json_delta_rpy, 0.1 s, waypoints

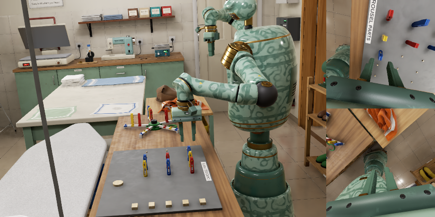R 298 -159 328, 0 0 -100, 0 -100 0, 21. L 158 561 103, 0 -1 -100, 90 44 -1, 33. Base. Camera -371 1798 598, 44 -86 -27, -90 -44 -7

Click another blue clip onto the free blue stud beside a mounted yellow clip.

{"right": {"position": {"x": 0.8, "y": -0.5, "z": -0.2}, "rotation": {"roll": 0.2, "pitch": -0.5, "yaw": 0.5}}, "left": {"position": {"x": -2.3, "y": 1.6, "z": -9.4}, "rotation": {"roll": 0.1, "pitch": 0.3, "yaw": 0.2}}, "base": {"forward": -0.1, "left": 0.4, "turn_left": 0.0}}
